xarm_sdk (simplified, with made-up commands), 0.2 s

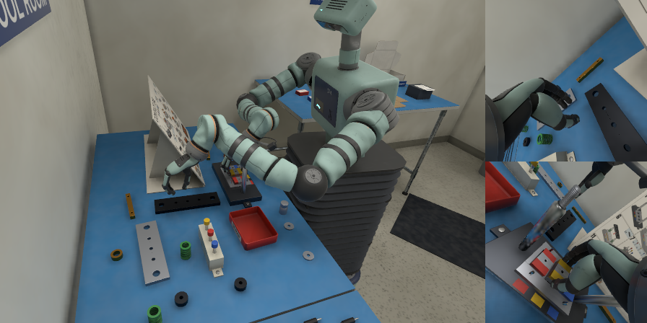R 446 102 54, -4 -5 -100, 99 14 -4, 34, tips 13 15 104, 17 62 105, 3 62 105. L 640 234 97, 0 -1 -100, -95 -32 0, 23, tips 13 -21 104, 18 -58 105, 4 -57 105. Base. Camera 629 914 619, -21 -82 -53, -98 20 7
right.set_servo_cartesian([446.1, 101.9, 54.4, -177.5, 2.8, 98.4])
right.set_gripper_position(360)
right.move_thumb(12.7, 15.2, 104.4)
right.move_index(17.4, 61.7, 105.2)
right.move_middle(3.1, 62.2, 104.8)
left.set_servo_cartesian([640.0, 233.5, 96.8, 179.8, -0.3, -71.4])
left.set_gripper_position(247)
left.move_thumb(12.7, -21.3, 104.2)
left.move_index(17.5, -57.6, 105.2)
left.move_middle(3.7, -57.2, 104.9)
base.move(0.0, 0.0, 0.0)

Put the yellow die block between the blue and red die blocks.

right.set_servo_cartesian([445.1, 100.1, 50.6, -179.5, 0.4, 98.4])
right.set_gripper_position(207)
right.move_thumb(14.8, 42.2, 96.2)
right.move_index(17.0, 43.0, 100.1)
right.move_middle(3.5, 52.8, 102.0)
left.set_servo_cartesian([639.8, 233.5, 97.0, 179.8, -0.3, -71.4])
left.set_gripper_position(251)
left.move_thumb(12.8, -21.1, 104.2)
left.move_index(17.5, -57.8, 105.2)
left.move_middle(3.2, -57.6, 105.0)
